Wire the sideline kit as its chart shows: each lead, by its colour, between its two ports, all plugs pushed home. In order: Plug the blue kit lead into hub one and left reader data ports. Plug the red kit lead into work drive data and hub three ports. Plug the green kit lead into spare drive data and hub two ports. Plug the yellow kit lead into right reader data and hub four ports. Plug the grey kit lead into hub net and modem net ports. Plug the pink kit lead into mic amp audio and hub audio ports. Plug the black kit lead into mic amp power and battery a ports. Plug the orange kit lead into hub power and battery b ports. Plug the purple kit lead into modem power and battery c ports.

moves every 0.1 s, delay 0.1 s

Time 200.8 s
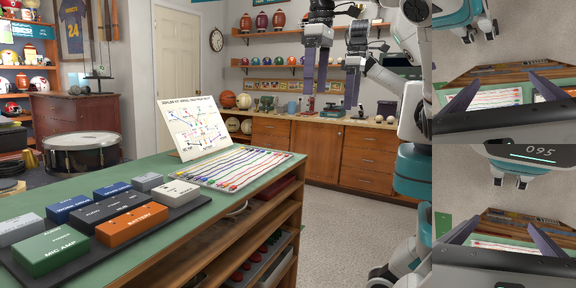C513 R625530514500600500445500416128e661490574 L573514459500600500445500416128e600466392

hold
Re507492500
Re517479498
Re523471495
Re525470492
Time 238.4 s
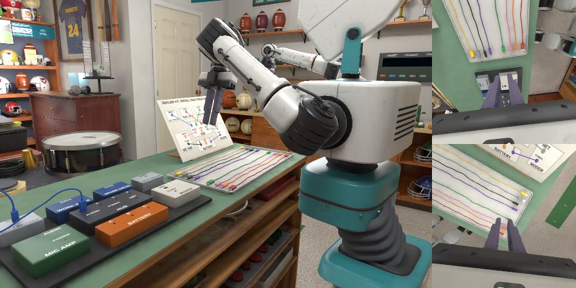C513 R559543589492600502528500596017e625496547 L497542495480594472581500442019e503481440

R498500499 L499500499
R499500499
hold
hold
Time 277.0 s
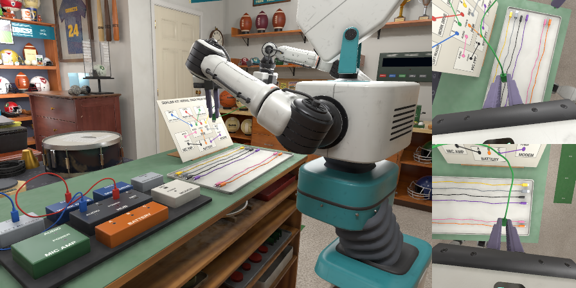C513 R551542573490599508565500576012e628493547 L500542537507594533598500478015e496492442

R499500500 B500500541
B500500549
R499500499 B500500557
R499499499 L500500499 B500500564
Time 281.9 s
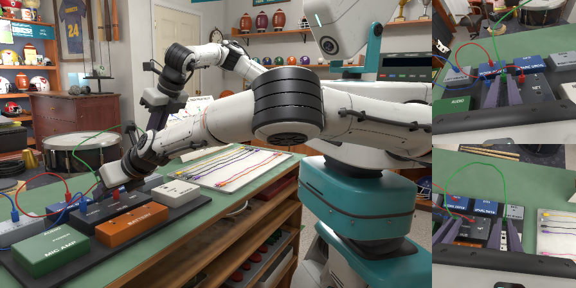C513 R454551457462588528559500581011e513486505 L429576423434558548559500580015e525511342

L500506500
L500505500
L500505500
L500507500
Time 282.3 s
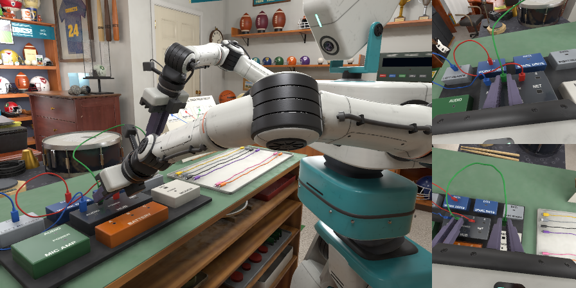C513 R455551457462588528559500581011e513486505 L429578423434557549559500580015e524513342

L500508500
L500510500
L500511500
L500512500
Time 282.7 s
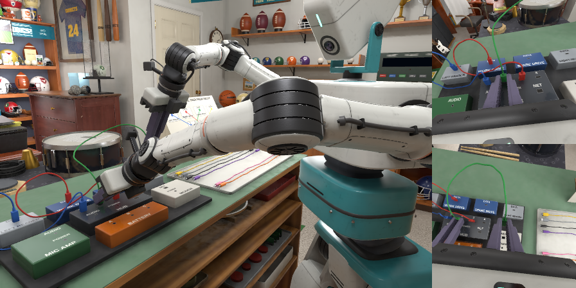C513 R455551457462588528559500581011e513486505 L429579423434557549559500580015e524514341

L500511500
hold
hold
L500504500
L500501500499500498514
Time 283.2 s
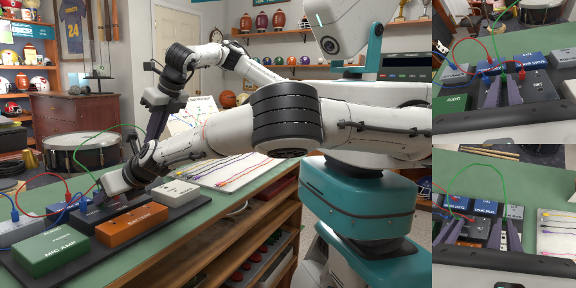C513 R455551457462588528559500581011e513486505 L429580423434557549559500580015e524515341

L500500500499500499511
hold
hold
L501498500
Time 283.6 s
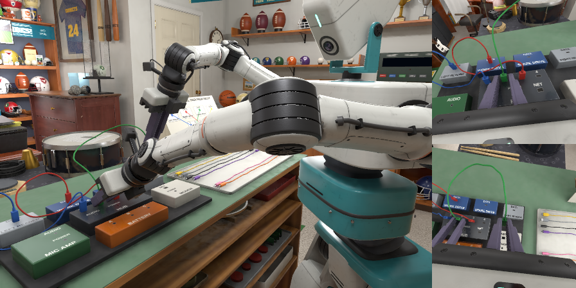C513 R454551457462588528559500581011e513486505 L429580423434558549560500580026e524514341

L506492496
L511484491
L514475488e511479483
L516467487500501499500e514473482
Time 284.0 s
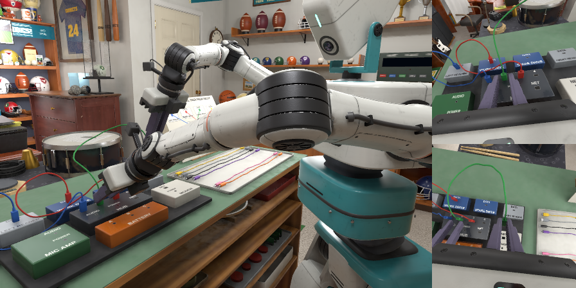C513 R454551457462588528559500581011e513486505 L433575420434558548559500580026e526512338

L518464484498502497500e516474480
R497501499501500501500 L520464480495504494500e516481479
R481506496504500506500 L523472475491508490500
R463512492509500511500 L527481472488512486500
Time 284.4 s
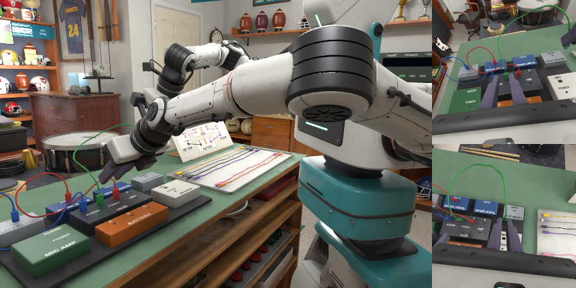C513 R453552456461587529559500581011e513486505 L441560412439564548562501578026e533501330

R450518489512501516500 L529485469486513485500
R447523488513500518500 L530487468485514485500
R458530493512499516500 L530487467484514486500
R471536498510499514500 L530486467483513486500
